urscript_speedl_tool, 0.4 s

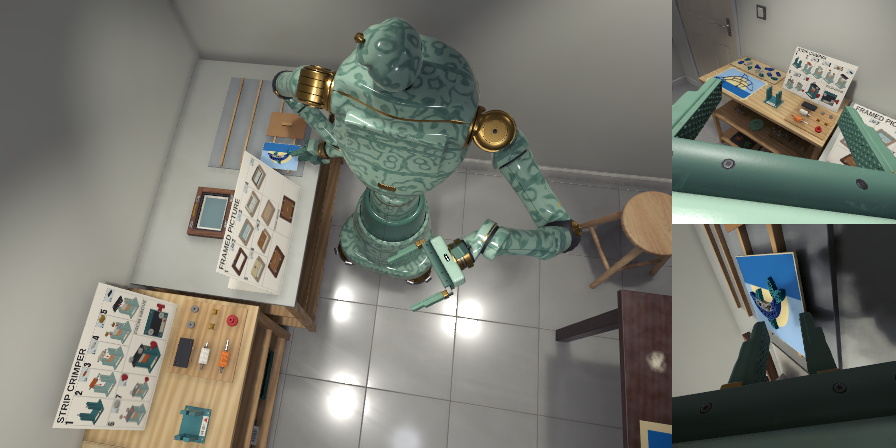R -262 1617 861, -84 52 13, 52 85 -8, 30. L 77 1050 234, -90 19 -40, -38 14 92, 110. Base. Camera 1659, -7 94 34, 100 7 0

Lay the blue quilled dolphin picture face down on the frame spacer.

speedl(in_tool([0.001, -0.036, 0.048, 0.01, -0.01, 0.00]), a=5) # right
rq_move(186) # right
speedl(in_tool([0.000, 0.000, 0.000, 0.00, 0.00, 0.00]), a=5) # left
rq_move(0) # left
set_base([0.000, 0.000, 0.000])
